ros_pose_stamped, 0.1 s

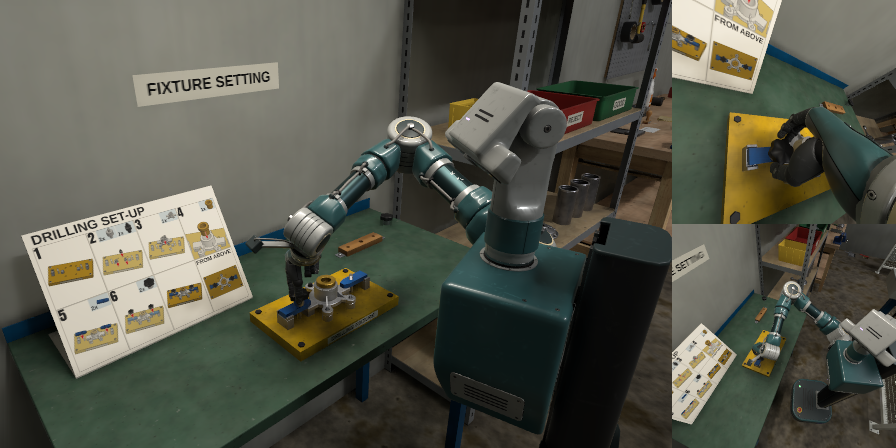R 496 -66 97, 0 1 -100, 68 -73 0, 40, tips 14 19 124, 24 72 125, 7 74 126, -10 43 56, -22 42 51. Base. Camera -58 656 678, 48 -77 -42, -85 -53 0
pose: {position: {x: 0.4956, y: -0.0659, z: 0.0965}, orientation: {x: -0.930, y: -0.366, z: -0.003, w: 0.002}}
gripper: {position: 0.0397}
thumb: {thumb_x: 0.0139, thumb_y: 0.0187, thumb_z: 0.1241}
index: {index_x: 0.0239, index_y: 0.0723, index_z: 0.1251}
middle: {middle_x: 0.0067, middle_y: 0.0744, middle_z: 0.1256}
ring: {ring_x: -0.0101, ring_y: 0.0433, ring_z: 0.0557}
little: {little_x: -0.0220, little_y: 0.0421, little_z: 0.0508}
base: {forward: 0.0000, left: 0.0000, turn_left: 0.000}

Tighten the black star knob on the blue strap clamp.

pose: {position: {x: 0.4938, y: -0.0671, z: 0.0961}, orientation: {x: -0.810, y: -0.587, z: 0.002, w: 0.006}}
gripper: {position: 0.0445}
thumb: {thumb_x: 0.0142, thumb_y: 0.0156, thumb_z: 0.1241}
index: {index_x: 0.0239, index_y: 0.0763, index_z: 0.1251}
middle: {middle_x: 0.0067, middle_y: 0.0779, middle_z: 0.1256}
ring: {ring_x: -0.0104, ring_y: 0.0428, ring_z: 0.0557}
little: {little_x: -0.0213, little_y: 0.0414, little_z: 0.0515}
